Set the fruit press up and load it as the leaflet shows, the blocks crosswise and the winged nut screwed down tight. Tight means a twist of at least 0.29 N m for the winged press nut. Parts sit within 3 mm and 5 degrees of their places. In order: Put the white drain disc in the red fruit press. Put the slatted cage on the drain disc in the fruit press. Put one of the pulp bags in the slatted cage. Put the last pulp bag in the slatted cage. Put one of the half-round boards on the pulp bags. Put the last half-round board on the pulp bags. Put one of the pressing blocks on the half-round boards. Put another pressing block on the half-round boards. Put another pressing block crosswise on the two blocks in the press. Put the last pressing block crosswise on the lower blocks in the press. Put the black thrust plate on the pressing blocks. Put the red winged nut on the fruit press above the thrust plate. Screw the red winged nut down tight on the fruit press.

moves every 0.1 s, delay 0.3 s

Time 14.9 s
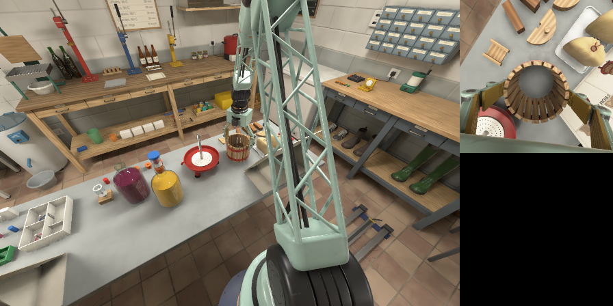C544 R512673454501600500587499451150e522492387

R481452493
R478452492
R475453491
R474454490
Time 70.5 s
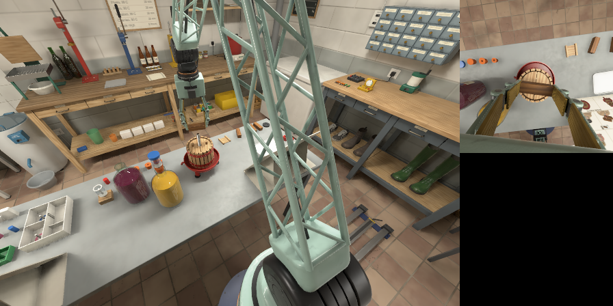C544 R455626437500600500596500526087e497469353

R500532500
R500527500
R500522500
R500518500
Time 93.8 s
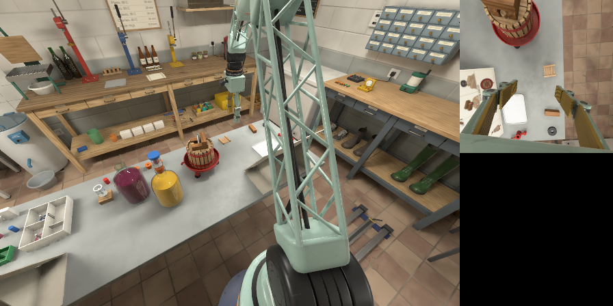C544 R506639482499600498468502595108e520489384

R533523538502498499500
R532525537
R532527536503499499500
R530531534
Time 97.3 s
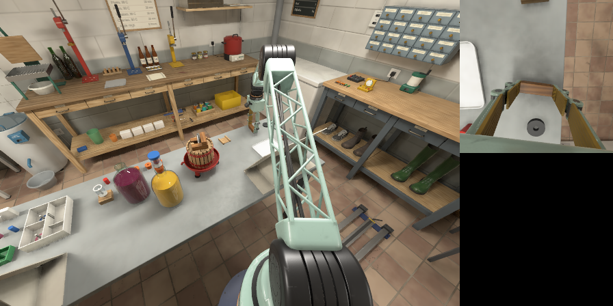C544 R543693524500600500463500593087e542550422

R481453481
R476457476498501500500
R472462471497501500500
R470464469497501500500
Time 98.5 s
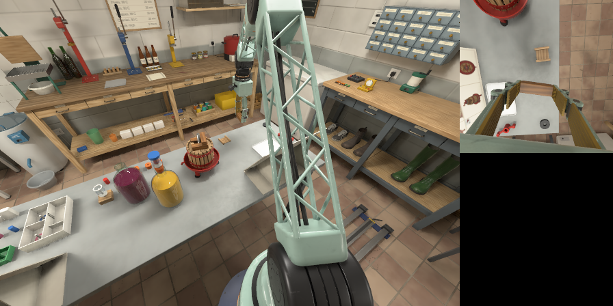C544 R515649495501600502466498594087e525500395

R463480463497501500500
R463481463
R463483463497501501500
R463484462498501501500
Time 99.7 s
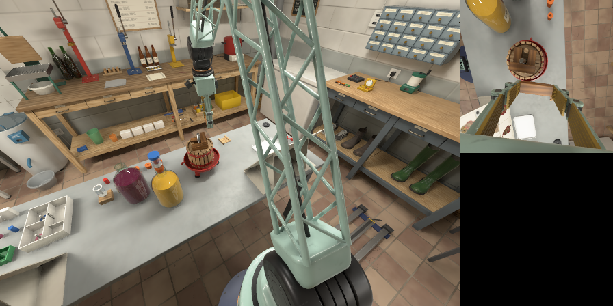C544 R468626446501600502471498596087e502470358

R481506482
R490508490
hold
R499501499
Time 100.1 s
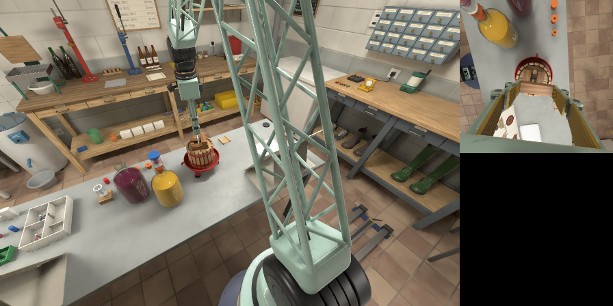C544 R453624431501600501473499596087e496466349

hold
hold
hold
hold
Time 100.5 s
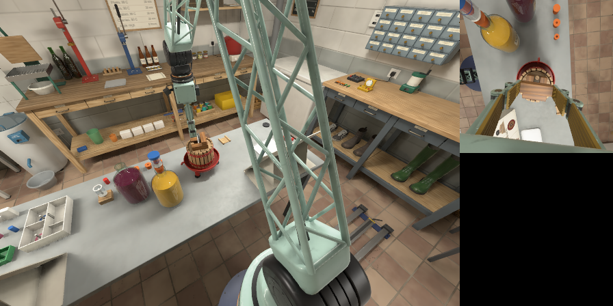C544 R451626429500600500473500596087e495467349

hold
R500506500500501500500
R499513500
R499517500
R500517500
R500516500
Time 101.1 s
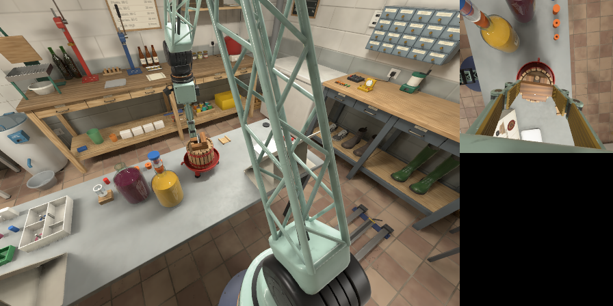C544 R451627429500600500473500596087e494467350

R500516500
R500516500
R500516500
R500514500
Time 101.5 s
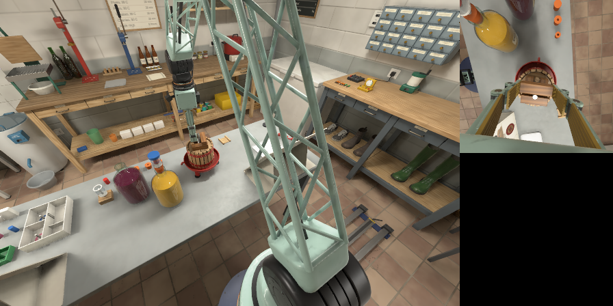C544 R451635429500600500473500596087e492470353

R500510500
hold
R500502500500500500514
R500500500500500500513
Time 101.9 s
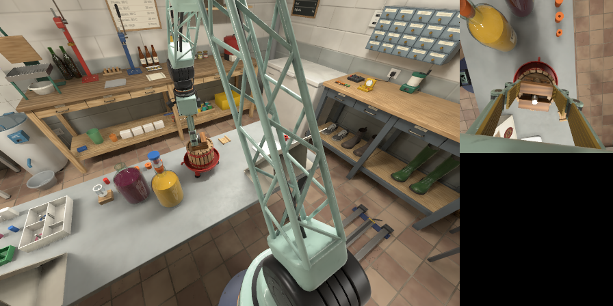C544 R451642429500600500473500596087e490473356

hold
hold
hold
hold
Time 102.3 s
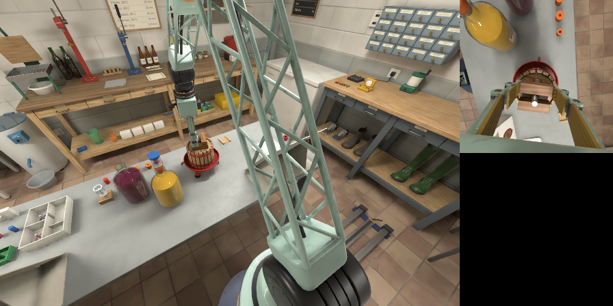C544 R451643429500600500473500596091e490474357

R500489499
R502478501
R508472507500501500500
R516475516500503500500
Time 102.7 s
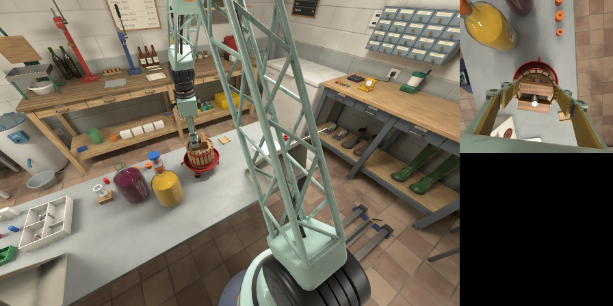C544 R451643429500600500473500596100e490474357

R527486525499505500500
R537498532499506500500
R540507537499506500500
R540508537500507499500
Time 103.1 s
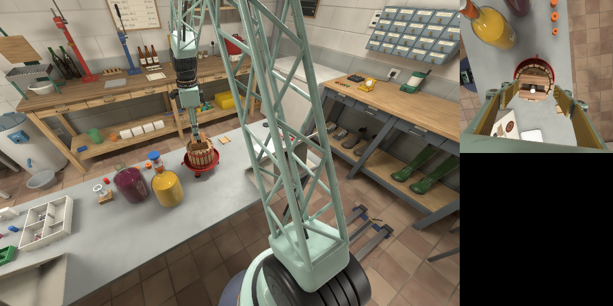C544 R455632433500600501476499597100e495470353

R540507536501507499500
R540508536501507499478
R540510536501507499500
R540510536502507499500
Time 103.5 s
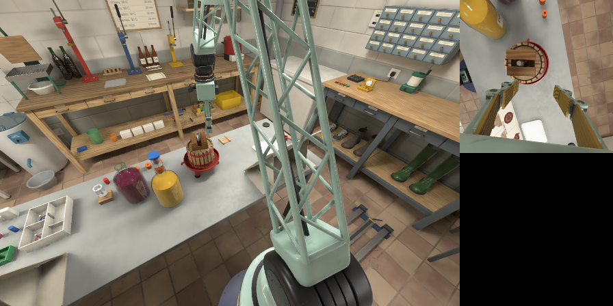C544 R472634449499600499486501599100e503474363

R540510536502506499500
R540510536502506499500
R540512536502507499500
R539512535502507499500
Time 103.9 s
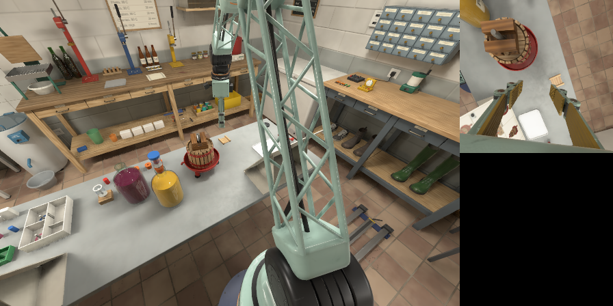C544 R489637464499600498496502600078e512480373

R539512536502507499500
R540514536501507498500
R540514536502507499500
R539514536502507499500
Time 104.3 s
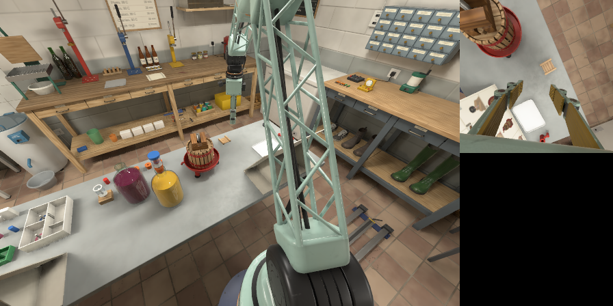C544 R506642480499600499506502600078e520488384

R539514535502507499500
R538516535502506499500
R539517535502506499500
R539517535502507499500
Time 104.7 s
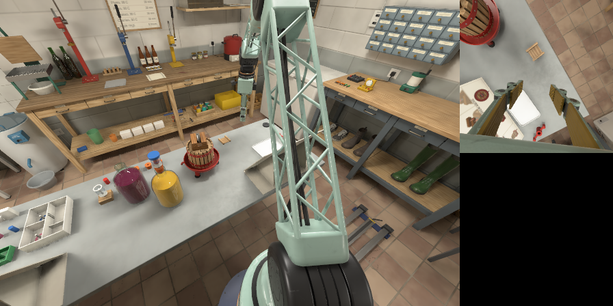C544 R523647495499600498517502599078e529500395

R538518535502507499500
R538519535503507499500
R537522534502507499500
R537523534502507499500
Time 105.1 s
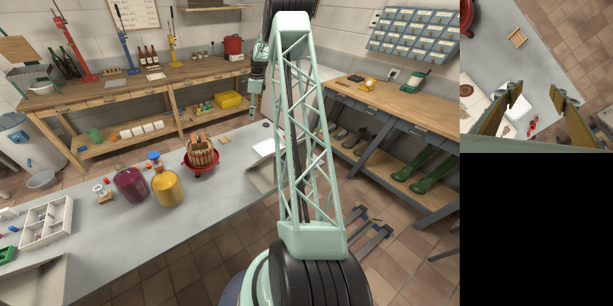C544 R540654510499600498527502596078e539515405

R536526534502506499500
R535527532503506499500
R532530530503507499500
R530532528502507499500
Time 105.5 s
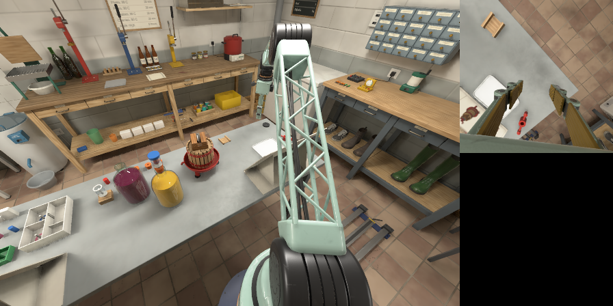C544 R556663525499600498536503593078e548534415

R523535523502506499500
R516534516502505499500
R509525509503503498500
R504518505502502499500
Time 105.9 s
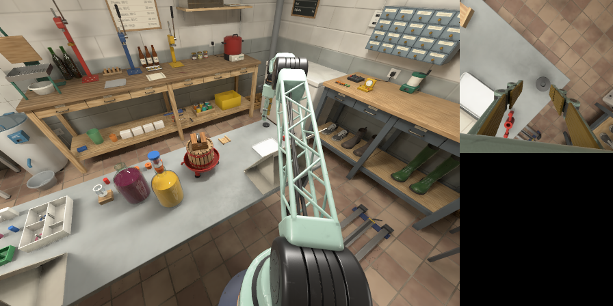C544 R569675537499600498545503589078e556560424

R500508502
R500504502
hold
R500500501501500499500
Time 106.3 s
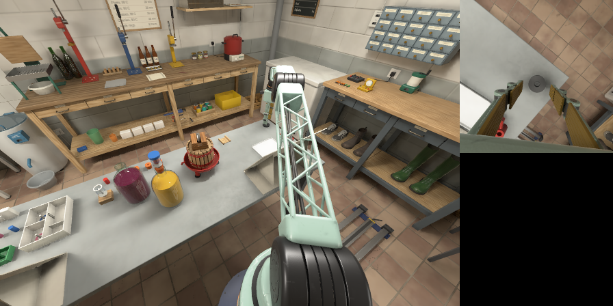C544 R573685540499600499549502587078e559575427

hold
hold
hold
R500510500
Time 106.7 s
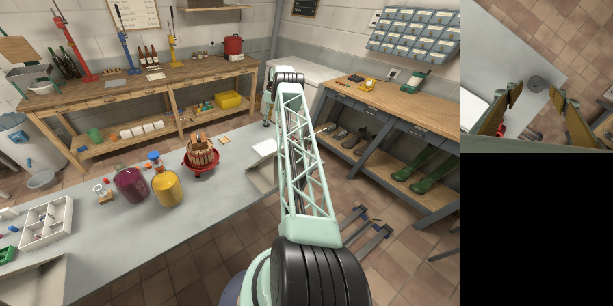C544 R572686541500600500549500587078e559575427

R500519500
R500521500
R500514500501500500464
R500508500
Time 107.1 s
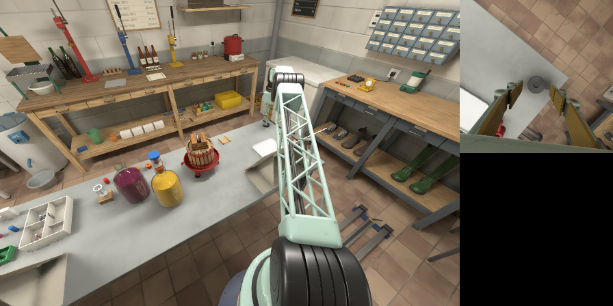C544 R572688541500600500549500587078e559575427

R500505500
hold
hold
hold
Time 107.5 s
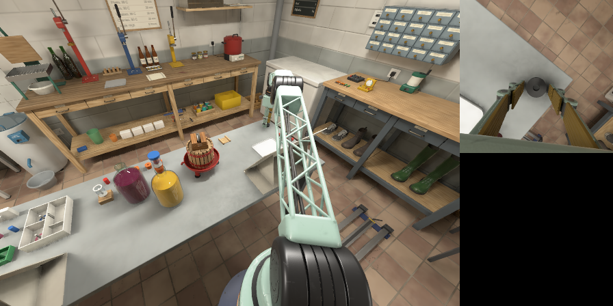C544 R572694540500600500549500587063e559578427

hold
R499489500
R498476499
R493461493
R487454487
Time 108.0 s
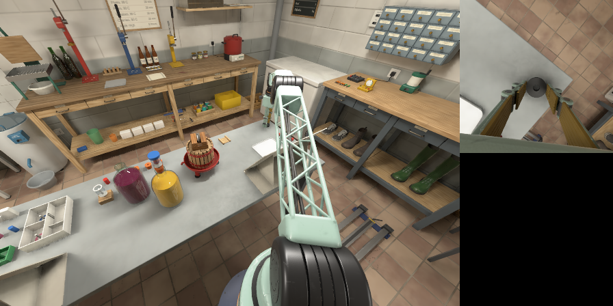C544 R572694541500600500549500587056e559578427

R480454480
R475459476
R470465472
R467467469
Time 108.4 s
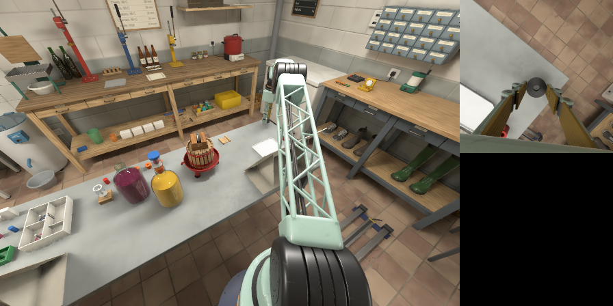C544 R569680538500600502549499587056e557561424

R466470468
R465472467
R464474467
R463475466
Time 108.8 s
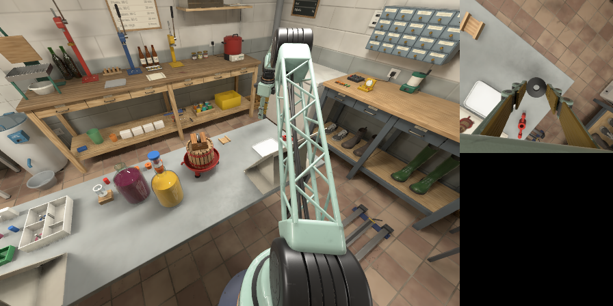C544 R557664526501600503549497587056e549534415

R463477466
R463479465
R462480465
R462480465
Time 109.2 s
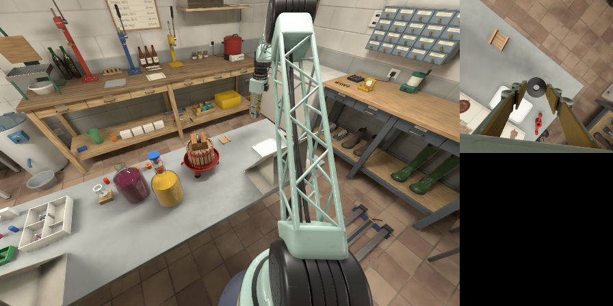C544 R542653511501600503549497587056e540513405

R462481465
R462482464
R462483464
R461484464
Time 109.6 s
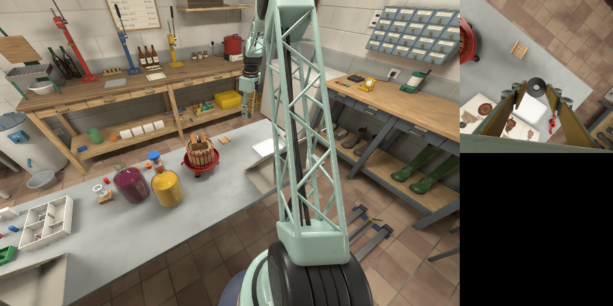C544 R526644496501600503549497587056e531498393

R460485465
R461486465
R461486464
R461486464
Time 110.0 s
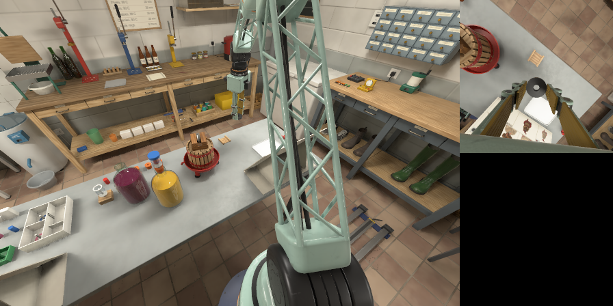C544 R509637480501600502549498587056e523486382

R460488464
R460489463
R460490464
R460490464
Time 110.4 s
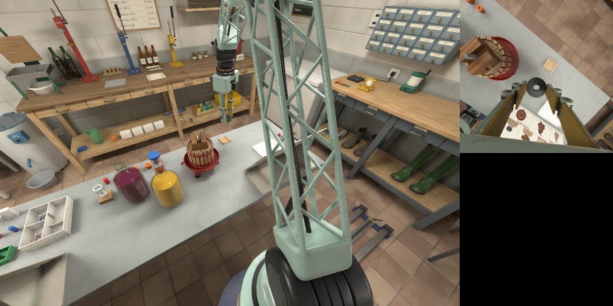C544 R492631464501600502549498587056e514476370

R459492464
R460495464
R464498468
R470501472
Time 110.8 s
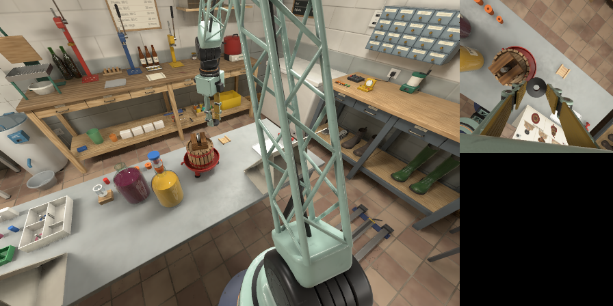C544 R475627447501600502549498587056e506469358

R479505482
R488507491
R495505498
R498501500
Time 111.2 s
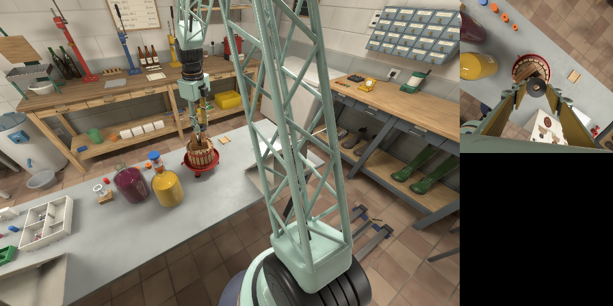C544 R460626433501600502549498587056e499466350

hold
hold
hold
hold
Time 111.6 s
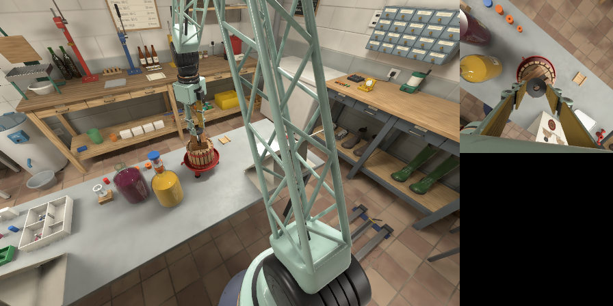C544 R457628430500600500549500587056e497466350

hold
R500505500
R500509500
R499512501
R500511500
R500512500
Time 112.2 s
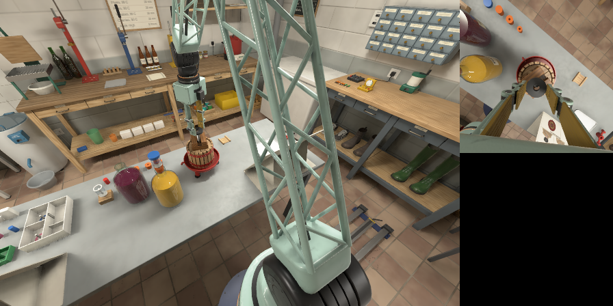C544 R457628430500600500549500587056e497467351

R500511500
R500510500
R500508500
R500504500
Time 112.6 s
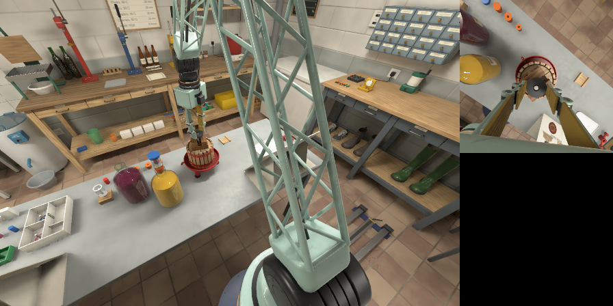C544 R457634431500600500549500587056e496469353

R500501500500500500515
R500500499500500500513
hold
hold
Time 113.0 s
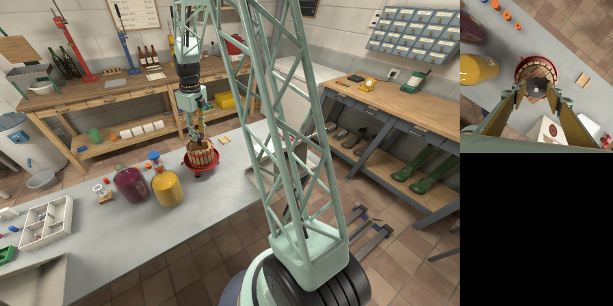C544 R457637431500600500549500587056e495470355

hold
hold
hold
hold
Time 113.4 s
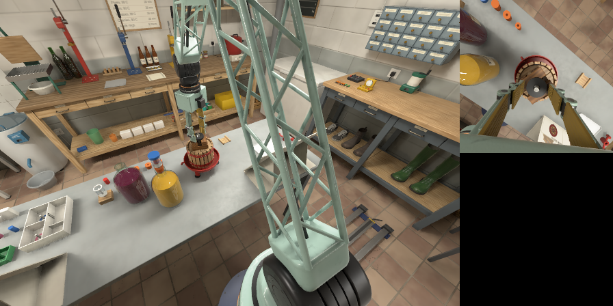C544 R457637430500600500549500587070e495470355

R503490501
R507479503500500500484
R520472509
R532474515
R543481519499501500500
R547489521
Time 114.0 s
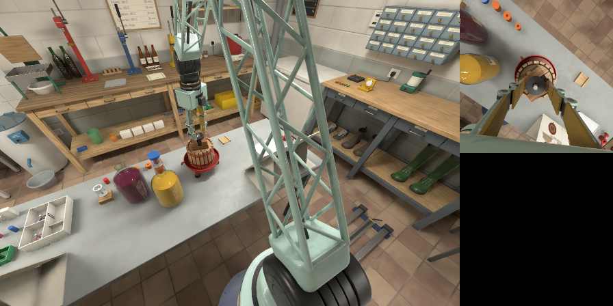C544 R458633431500600501549499587070e497469353

R549497522
R549501522
R549504522
R549506522501501498500
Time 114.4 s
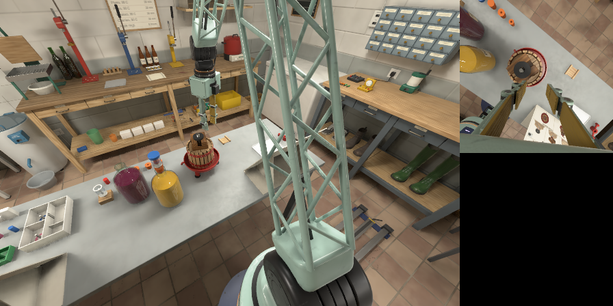C544 R475624439499600500550501587054e508465353

R549508521
R549510521
R548512522501501499500
R548512522
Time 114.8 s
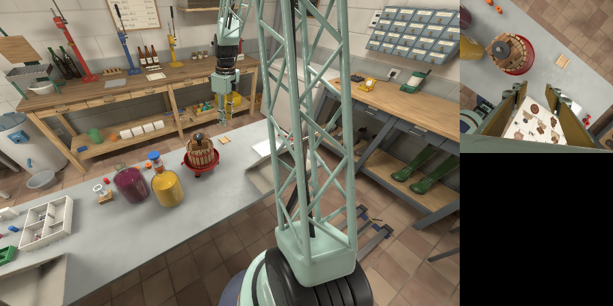C544 R496626448499600499550501587054e518467359

R548513520
R547515521
R547516521501501498500
R547517521
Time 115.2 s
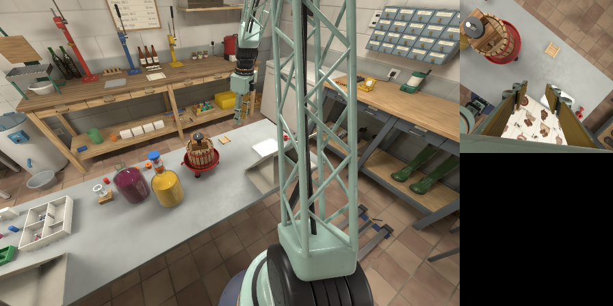C544 R517630458498600499551502586054e529472367

R546517520
R546518521
R546520521
R546520520
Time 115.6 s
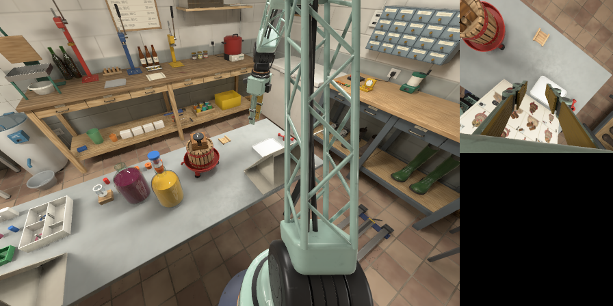C544 R538637467499600499552502586054e539479375

R546522520
R545522520502501498500
R544524520
R543525520
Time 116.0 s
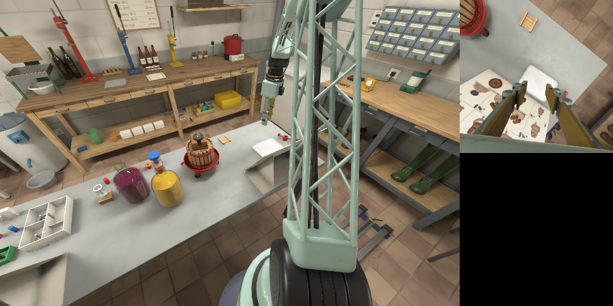C544 R558644476499600499552502586054e550488384

R543527520502501499500
R542529519
R540531518
R536534517
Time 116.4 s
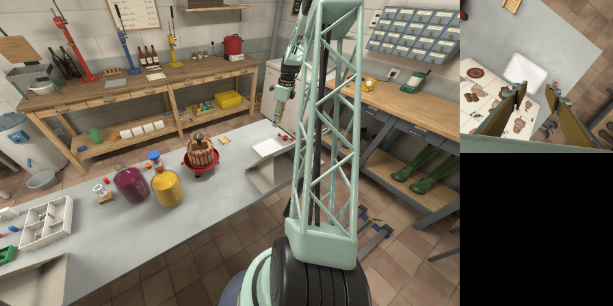C544 R577654484499600499552502585054e561499393

R529534514
R521531510502501498500
R511523505
R504515502
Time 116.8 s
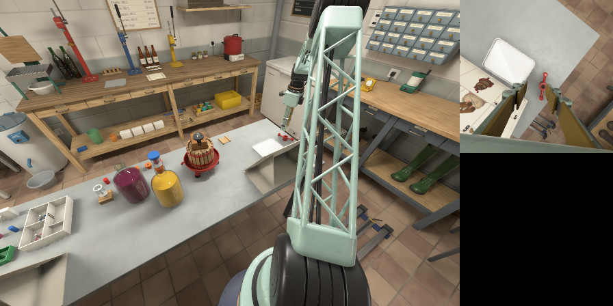C544 R594667492498600499553502585054e573513401

R500507501
hold
hold
R500500500
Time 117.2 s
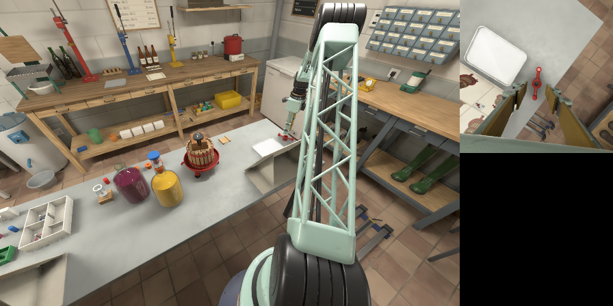C544 R600677495499600499554501584054e577522405

hold
hold
hold
R500509500
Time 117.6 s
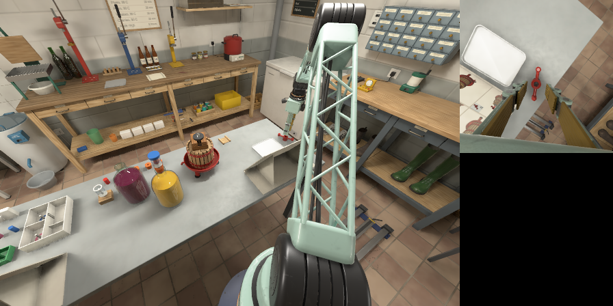C544 R600678495500600500554500584054e576521405

R500518499
R500524500
R500523500500500500500
R500519500
R500513500500500500464
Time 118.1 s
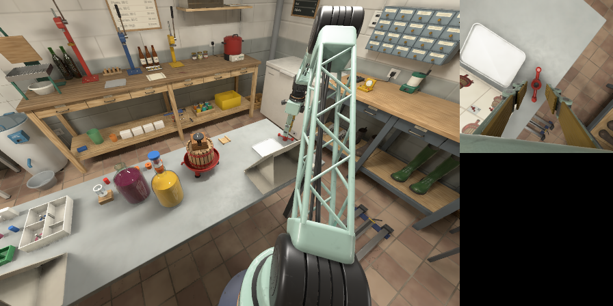C544 R600682495500600500554500584054e577524406

R500506500
R500504500
hold
hold
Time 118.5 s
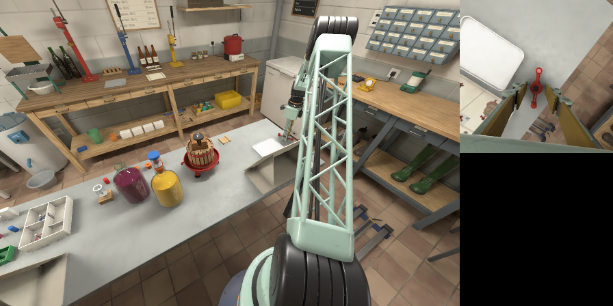C544 R600690495500600499554501584054e577529409

hold
R500500500
hold
hold
